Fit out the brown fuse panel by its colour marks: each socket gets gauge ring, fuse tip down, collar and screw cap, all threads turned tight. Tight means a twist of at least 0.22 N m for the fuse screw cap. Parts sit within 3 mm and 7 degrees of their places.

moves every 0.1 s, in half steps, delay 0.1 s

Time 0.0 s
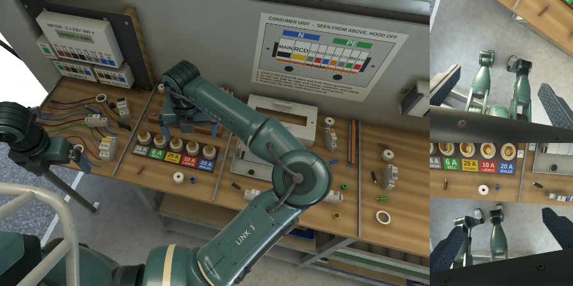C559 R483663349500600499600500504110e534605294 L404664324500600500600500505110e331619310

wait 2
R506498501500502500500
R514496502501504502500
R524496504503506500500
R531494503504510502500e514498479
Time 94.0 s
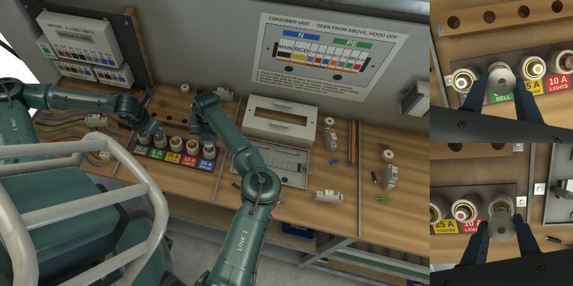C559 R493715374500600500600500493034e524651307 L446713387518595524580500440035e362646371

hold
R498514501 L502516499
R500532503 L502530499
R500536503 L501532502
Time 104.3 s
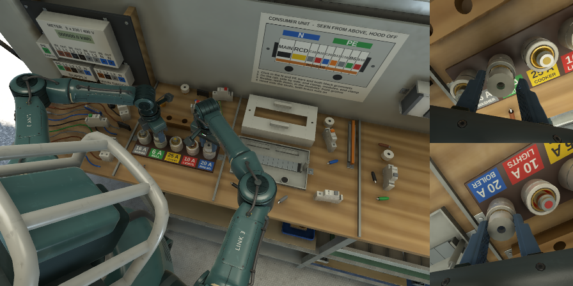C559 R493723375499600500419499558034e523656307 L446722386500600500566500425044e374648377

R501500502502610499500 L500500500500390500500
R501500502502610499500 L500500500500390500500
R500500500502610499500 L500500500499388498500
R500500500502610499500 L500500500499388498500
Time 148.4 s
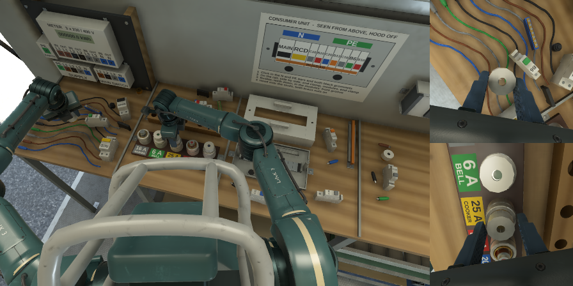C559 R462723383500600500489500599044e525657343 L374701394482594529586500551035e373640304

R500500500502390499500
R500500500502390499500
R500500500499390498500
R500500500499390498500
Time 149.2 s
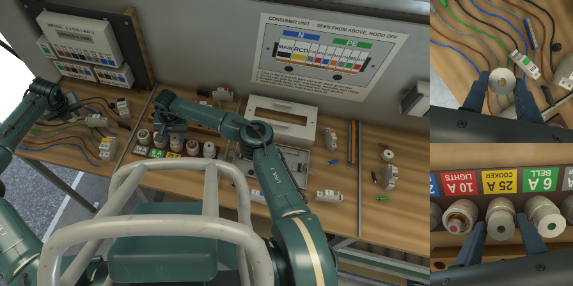C559 R462723383500600500400500497044e525657343 L374701394482594529586500551035e373640304

R500500500502390499500
R500500500500390500500
R500500500500390500500
R500500500500390500500
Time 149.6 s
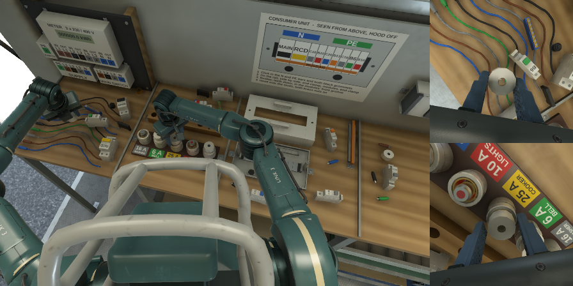C559 R462723383500600500439500421044e525656343 L374701394482594529586500551035e373640304

R500500500499388498500
R500500500499388498500
R500500500500390500500
R500500500500390500500
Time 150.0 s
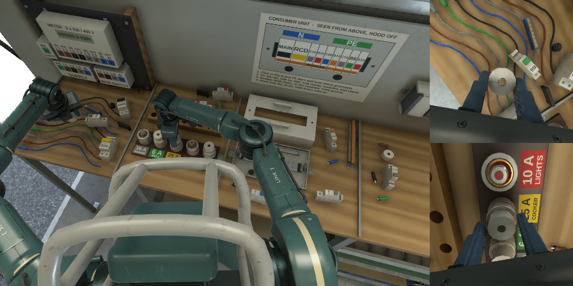C559 R462723383500600500514500401044e525656343 L373701394482594529586500551035e373640304

R500500500500390500500
R500500500500390500500
R500500500500390500500
R500500500502390499500
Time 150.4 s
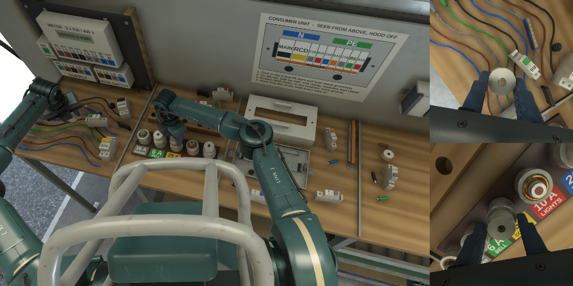C559 R462723383500600500574500432044e525656343 L374701394482594529586500551035e373640304

R500500500502388499500
R500500500499392498500
R500500500499410498500
R500500500500432500460
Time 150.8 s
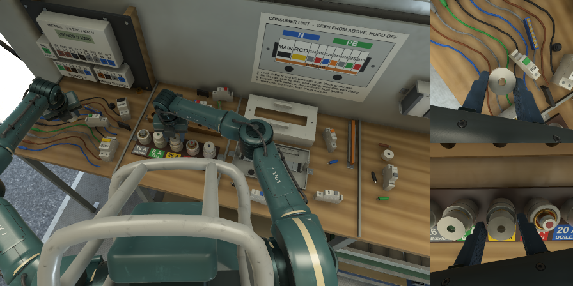C559 R462723383500600500599500513044e525656343 L374701394482594529586500551035e373640304

R500500500500458500460
R500500500500480500460
hold
R500500500500498500500
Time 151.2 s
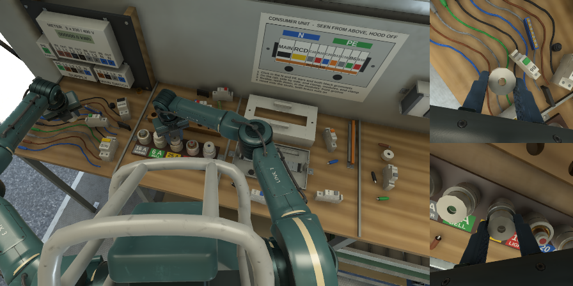C559 R462723383500600500592500538034e525656343 L374701394482594529586500551035e373640304

hold
hold
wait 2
R500500500500546500500
R500500500500590500500
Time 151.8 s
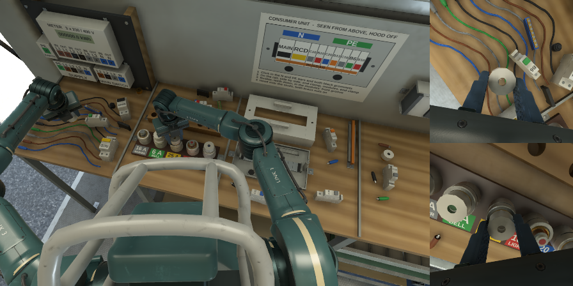C559 R462723383500600500596500529034e525656343 L374701394482594529586500551035e373640304

R500500500500612500500
R500500500500614500500
R500500500500614500500
R500500500501614502500
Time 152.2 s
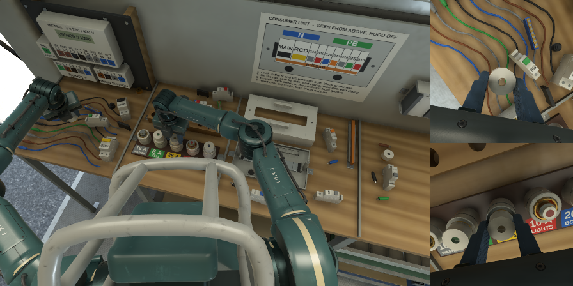C559 R462723383500600500591500460034e525656343 L374701394482594529586500551035e373640304

R500500500501614502500
R500500500501614502500
R500500500501614502500
R500500500501614502500
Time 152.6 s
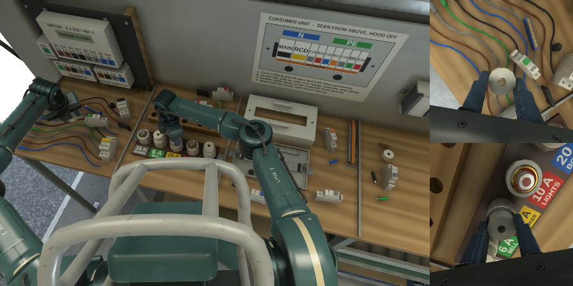C559 R462723383500600499524499403034e525656343 L374701394482594529586500551035e373640304

R500500500501614502500
R500500500501614502500
R500500500501614502500
R500500500501610502500
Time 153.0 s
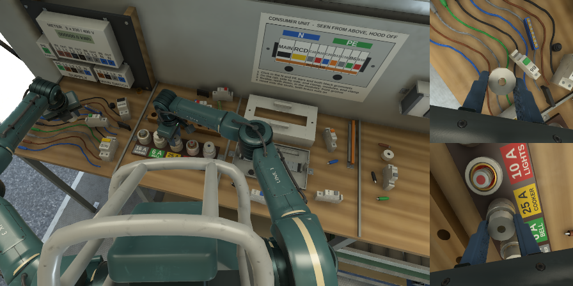C559 R462723383500600499454499411034e525657343 L373701394482594529586500551035e373640304

R500500500501594502500
R500500500500570500500
R500500500500540500500
hold
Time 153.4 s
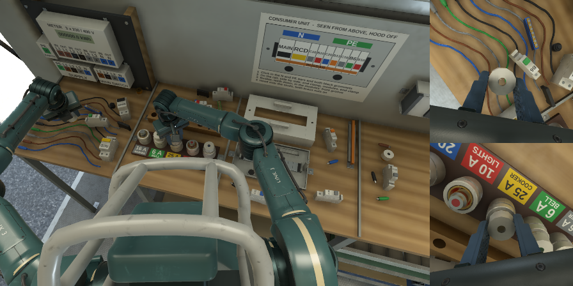C559 R462724383500600500413500451034e525657343 L374701394482594529586500551035e373640304

hold
hold
R501500502500504500510 L519500498500504500500
L543500496500508500500
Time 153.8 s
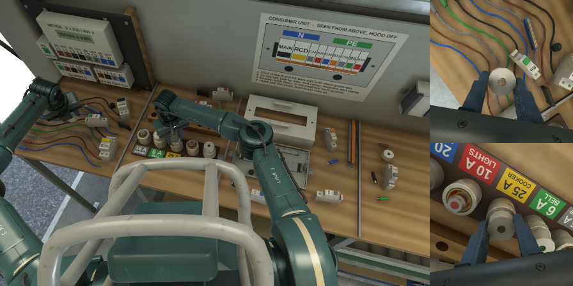C559 R462724383500600500411500454036e525657343 L375702394483594529587500550035e373640304

L572500496500512500500
R499496498 L592500496500516500500
R499476498 L603502494500518500500e515490516
R502454499500498500500 L606502491500518500500e519486518
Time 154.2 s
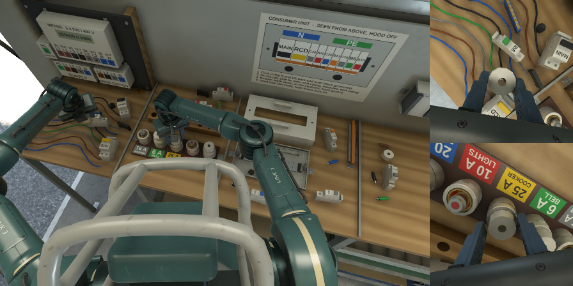C559 R462723383500600499411500455044e525657343 L389702393485594531591500542035e374640305

R514432499500490500500 L606502491500520500500
R534428498499480498505 L606502491500520500500
R572444496499474498500 L607502493499520498500
R606474491497470497500 L605508493499520498500e534500529
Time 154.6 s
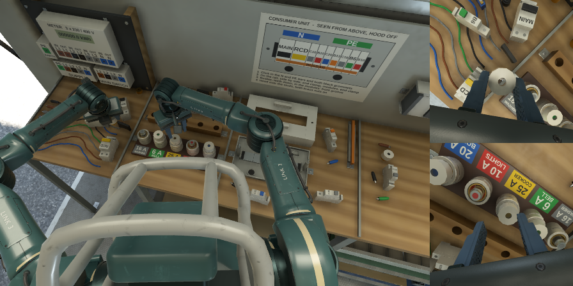C559 R467709382500600499415500447048e530650345 L412702392490594533596500529035e378638309

R631494490496468498500 L595524493500520500500e537502530
R637500492495466497500 L579542496502518499500
R639500491496466495500 L549550497500512500500
R639498491496466495500 L522544498500508500500
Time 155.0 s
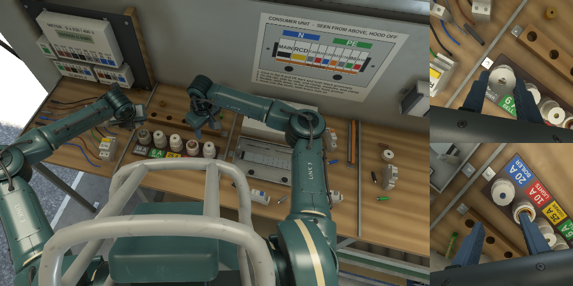C559 R494708381502600497430500429049e554648345 L430708390495594534599500516035e385639315

R641500489496466495500 L504528499
R639502491496466495500
R639502491497466497500
R639500491497466497500e594494445
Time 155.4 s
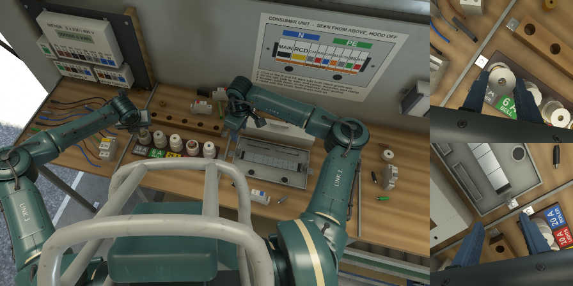C559 R526708378506600497452500412049e583647335 L431713390495594534599500514035e387643316

R639500491498466494500e583488438
R637500492498464494500
R638502489498464494500
R639500491499466496500
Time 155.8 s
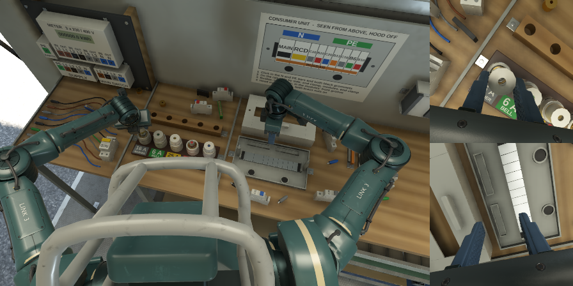C559 R555708376509600498476500403049e600646322 L431713390495594534599500514035e387642316

R639500491499466496500
R637498492499466496500
R637500492499464496500
R637500492501464494500
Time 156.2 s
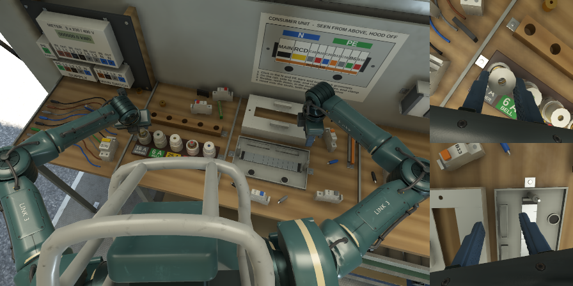C559 R581707375512599500497500400049e608647311 L431713390495594534599500514035e387642316

R637500492501466494500
R637498492501466494500
R637500492501464494500
R637500492501464494500
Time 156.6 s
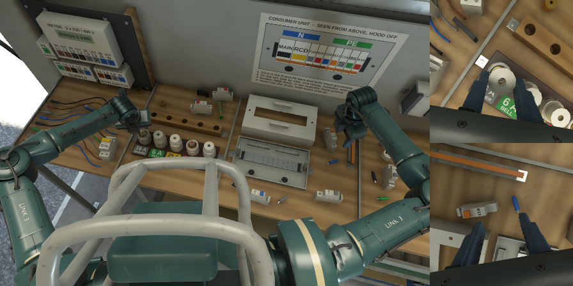C559 R610707373514599504522500402049e615647299 L431713390495594534599500514035e387642316

R637500492502466496500
R636500493502466496500
R633506493502466496500
R624516495502466496500
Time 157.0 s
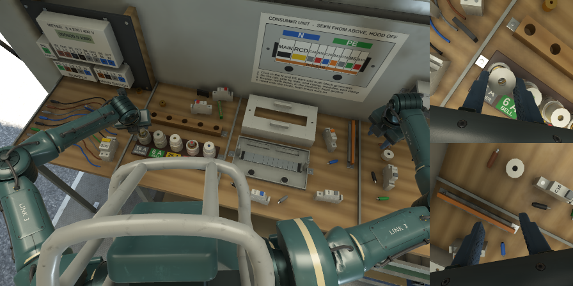C559 R638707372515598508545500411049e617648293 L431713390495594534599500514035e387642316

R594544499502472496500
R560570501500478497500e490512529
R527574501e489510524
R507558502502496499500
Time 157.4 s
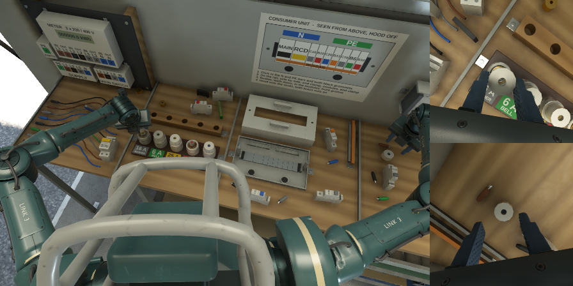C559 R656718370515598511560500420049e615649297 L431713390495594534599500514035e387642316

R498534501
R500514500
hold
hold
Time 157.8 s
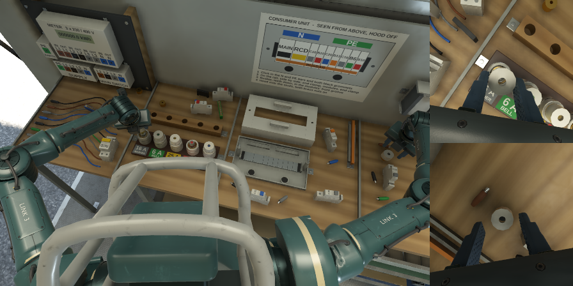C559 R656724371516598512561500421049e614651299 L431713390495594534599500514035e387642316

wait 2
R499512498500494500500 L500516500
R499524498500486500500 L500530503
R499534498500484500500 L500534503
R498534501500486500500 L500524500
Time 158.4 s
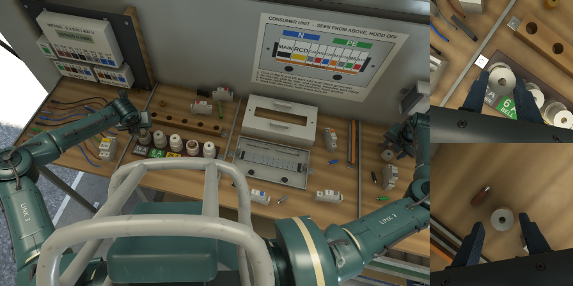C559 R656726370515598513564500424049e614652299 L431716390495594534599500514035e387644317

R498528501 L500516500
R500520500500498500460 L500512500
R500512500500500500460 L500508500
R500506500500500500460
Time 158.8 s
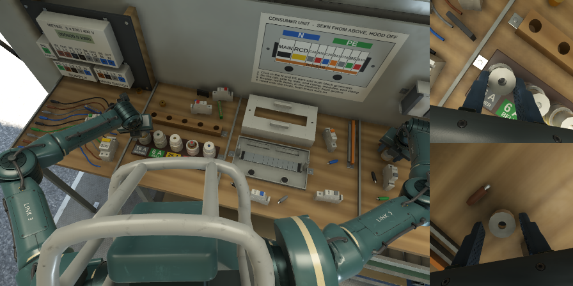C559 R656732371514598514569500428046e613654301 L431720391495594534599500514035e388646317

R500502500500500500463
hold
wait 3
R500480500 L500500500500500500510
R500454500 L500500500500500500509
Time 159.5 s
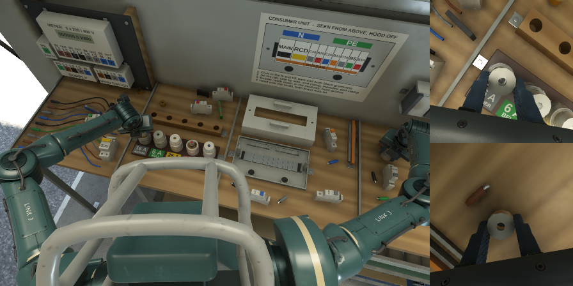C559 R656733370514598514569500428034e613654301 L431720391495594534599500514035e388646317

R500418500
R499394498500498500500 L500500500499494498500
R490390498500494500500 L500500500492468496500
R474402500500490500500e507486484 L500502500482438494500e540500524
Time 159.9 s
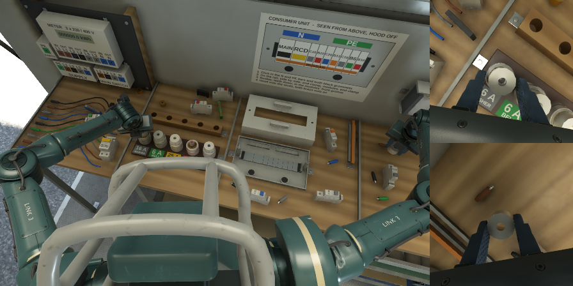C559 R656718371514598514570500428034e616649297 L431720391495594533599500515044e388646317

R440436502500486500500e510490468 L500502500477420490500
R406468504500484500500e511494466 L502500499480416488500
R381488506500484500500e509496472 L500500497482418484500
R370498507500482500500 L499502498483418483500
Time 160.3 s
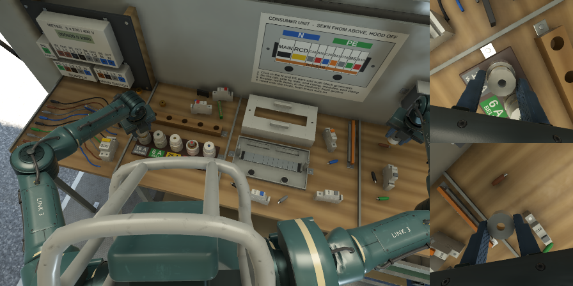C559 R644703371513598515576500435034e618647290 L431721391488598516579500562044e396647322

R364502507500480500500 L500504500486418480500
R364502507498480501500 L502502499491418479500
R364502507498482501500 L500500500496414485500
R364502507498482501500 L498500501498414494500e502496499
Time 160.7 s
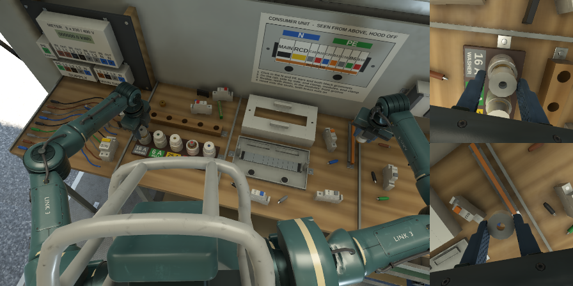C559 R614702372511598517585500447034e618647290 L431721390499600500523500597044e400651324

R364502507500480500500 L501500502500426500500
R364502507501480502500 L500500500501444502460
R364502507501480502500 L500502500500466500460
R367500507498480501500e473496563 L500500500500482500460e498502501
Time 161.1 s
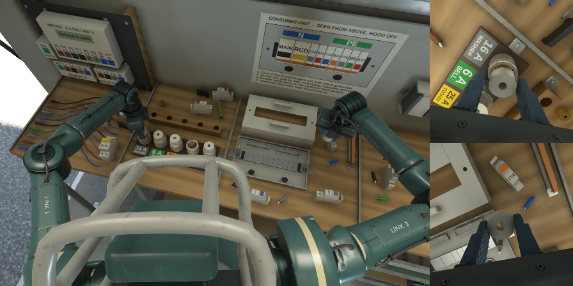C559 R589703374509598518591500457034e616646296 L431721390500600500478500598041e400650324

R366500506498482501500e466492569 L499500496500494500500
R367496507500482500500e460490571
R366498506500480500500
R366498506500480500500
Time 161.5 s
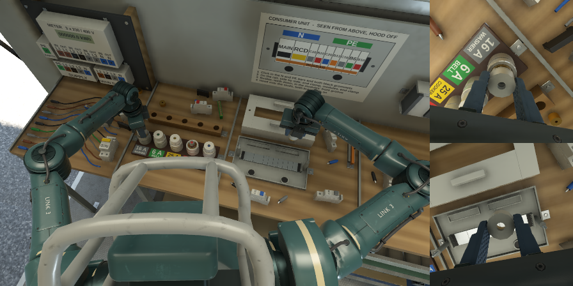C559 R557703375506598519596500472034e606645314 L431721391500600500470500595034e400651324

R366500506501482502500
R366500506501482502500
R367500504500480500500
R366498506500480500500
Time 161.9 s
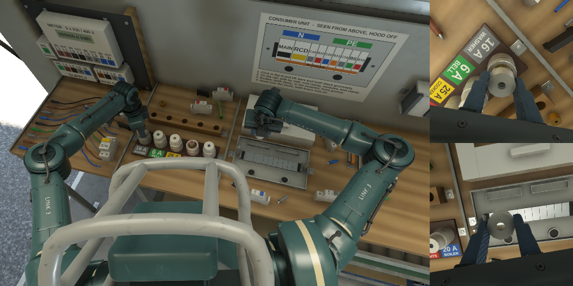C559 R533703376504598520599500483034e595645326 L431721391500600500470500595034e400651324

R366498506501480502500
R367498504501480502500e395496554
R367498504500482500500e388494546
R369502503500482500500e386500538
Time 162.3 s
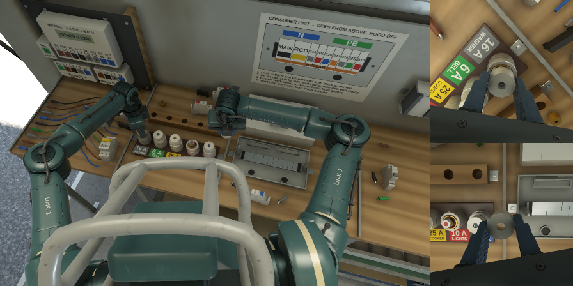C559 R501703378500598520600500499034e568644342 L431721391500600500470500595034e400651324

R384520503501482502500e402512525
R407538503501484502500
R444550501501488502500
R476546502501492502500
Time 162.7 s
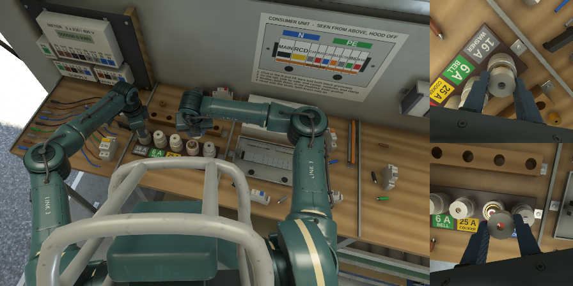C559 R479708378498598519599500511034e551648346 L431721391500600500470500595034e400651324

R493530501
hold
hold
hold
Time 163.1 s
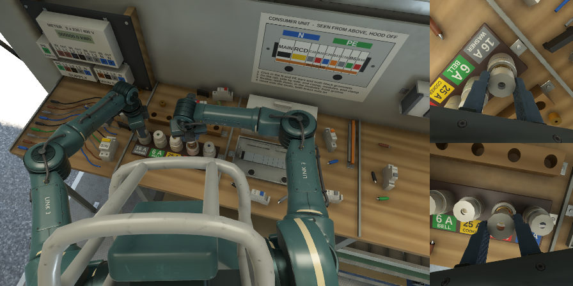C559 R477714378497598520599500513034e550650346 L431721391500600500470500595034e400651324

hold
R502498499
hold
R502498499
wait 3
R500516500 L499500496500544500500
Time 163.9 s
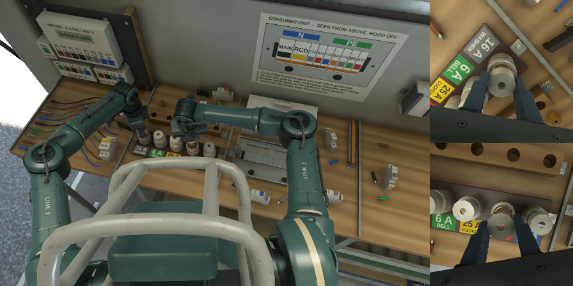C559 R478713378497598520599500513034e550650346 L431721391500600500470500595034e400651324

R500532500 L499500496500588500500
R502534499 L500500497500608500500e499496498
R500522500 L500500497500610500500
R500516500 L500500497501612502500
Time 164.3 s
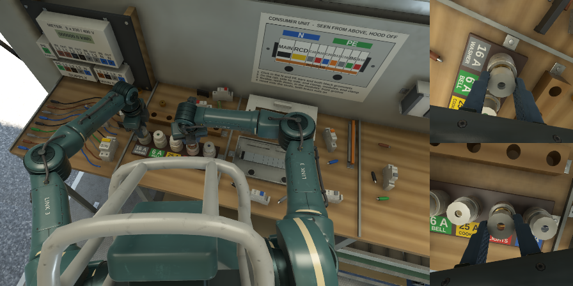C559 R478719378497598520599500513034e550652345 L431721391500600500526500596034e400651324

R500514500 L499500498501612502500
L499500498501612502500
R499502498 L499500498501612502500e498500501
L500500500500610500500
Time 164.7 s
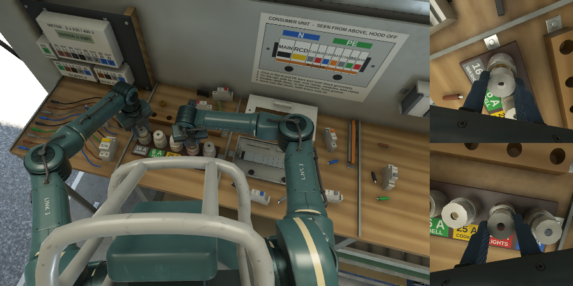C559 R478721378497598520599500513034e550653345 L431721391500600500582500558034e400652324

L500500500501610502500
L502500499501610502500e500498500
L502500499500610500500
L502500499500610500500
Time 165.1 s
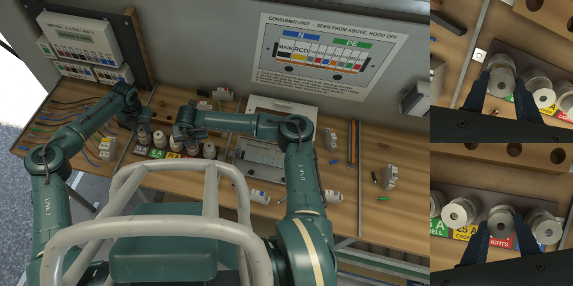C559 R478721378497598520599500513034e550654345 L431721391500600500596500474034e400652324

L502500499501610502500e500500500
L502500499501610502500
L502500499501608502500
L502500499502608499500e499496498
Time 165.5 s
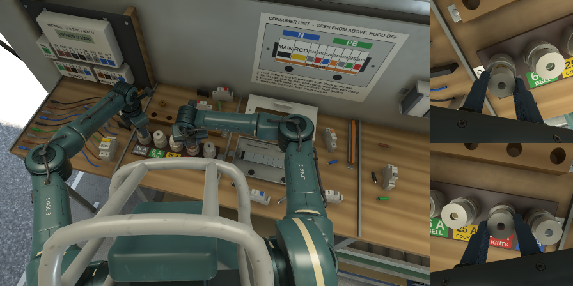C559 R478721378497598520599500513034e550654345 L431721391500600499558499418034e400652324

L503500497502610499500
L503500497503610500500
L503500497502610499500
L503500497502610499500
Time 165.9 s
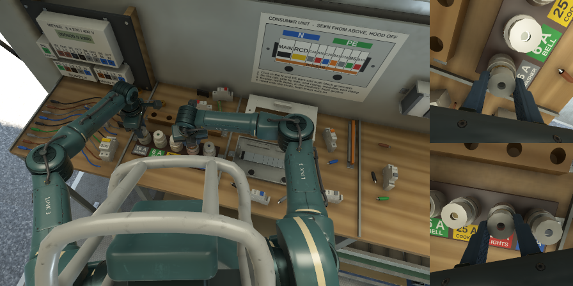C559 R478721378497598520599500513034e550653345 L431722391500600499475499403034e401653324

L503500497502608499500e496496498
L503500497502608499500
L502500496502610499500
L502500496502610499500
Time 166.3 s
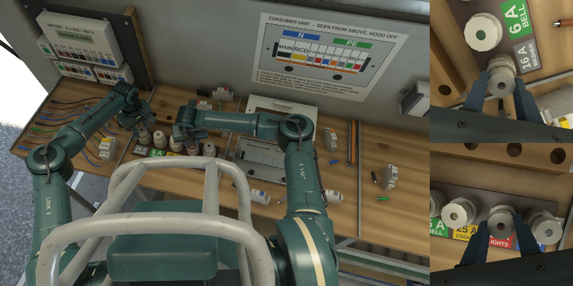C559 R478721378497598520599500513034e550653345 L431722391499600500420499441034e401653324

L502500496500606500500
L502500496500590500500e497498500
L502500496499568498510
L502500496499542498500
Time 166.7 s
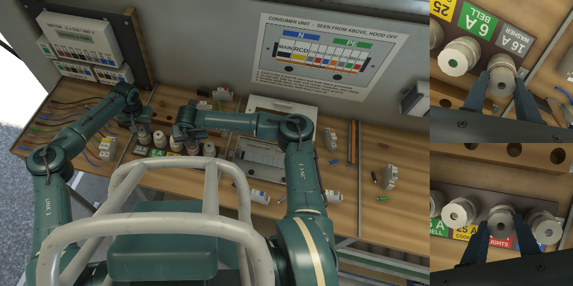C559 R478721378497598520599500513034e550654345 L431722391499600500400499510034e400653324

L502500496500520500500
L499498498
hold
hold
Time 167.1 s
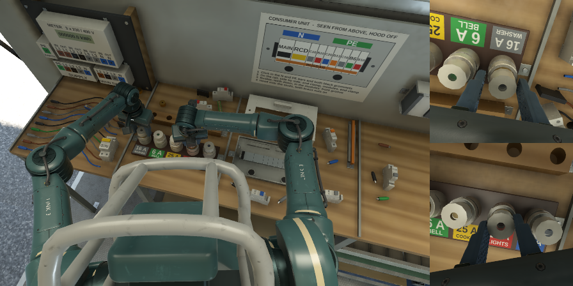C559 R478721378497598520599500513034e550654345 L431722390500600500404500529044e400653323

hold
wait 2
R500498500499500498510 L500500500500458500500
L500500500500414500500
L500500500499392498500e502496499
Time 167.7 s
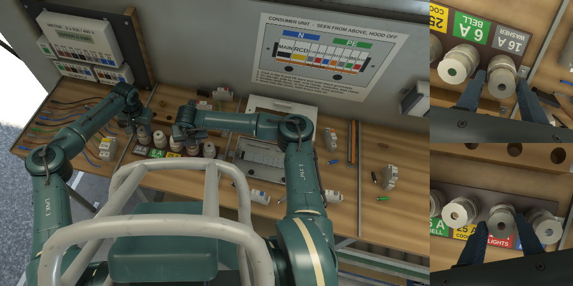C559 R478721378497598519599500513043e550654345 L431722390500600500400500510044e400653323

R502500499500496500500 L500500500500390500500
R502502499493480498500 L500500500500390500500
R502504499486464496500 L502502499500390500500e500502503
R500500500482454494500 L498500501500390500500
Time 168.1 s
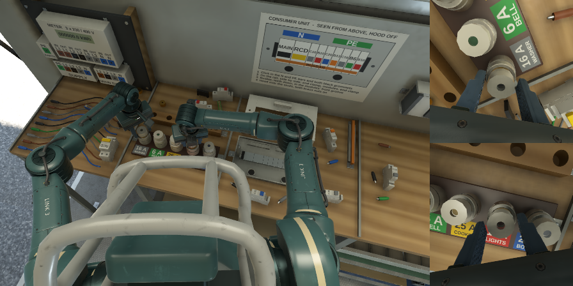C559 R478721378497599516597500522044e550653345 L431722390500600500423500437044e400653323

R500500500482452494500 L500500500500390500500
R498496501484452493500 L500498500499390498500e502492499
R500502497484454490500 L500502500499390498500
R499502498491466492500 L500500503500392500500
